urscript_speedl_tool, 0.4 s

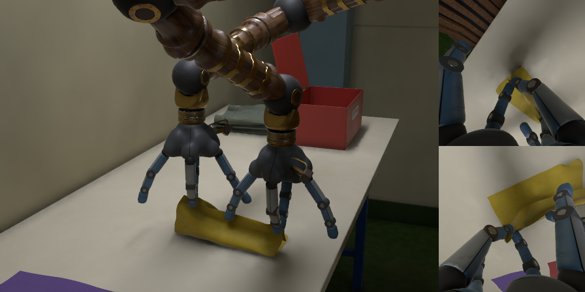R -64 497 1242, -1 100 0, -4 0 -100, 0, tips 0 -8 180, 123 0 175, 0 9 179, -116 0 177. L 126 520 1151, 0 100 0, -41 1 -91, 0, tips 0 12 182, 115 0 177, 0 -6 181, -116 0 177. Base. Camera 589, 0 29 96, 100 1 0

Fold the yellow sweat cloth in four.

speedl(in_tool([-0.005, 0.008, 0.003, 0.00, 0.00, 0.00]), a=5) # right
rq_move(255) # right
set_thumb([0.000, 0.000, 0.000]) # right
set_index([0.000, 0.000, 0.000]) # right
set_middle([0.000, 0.000, 0.000]) # right
set_ring([0.000, 0.000, 0.000]) # right
speedl(in_tool([-0.002, 0.003, 0.001, 0.00, 0.00, -0.03]), a=5) # left
rq_move(255) # left
set_thumb([0.000, 0.000, 0.000]) # left
set_index([0.000, 0.000, 0.000]) # left
set_middle([0.000, 0.000, 0.000]) # left
set_ring([0.000, 0.000, 0.000]) # left
set_base([0.000, 0.000, 0.000])
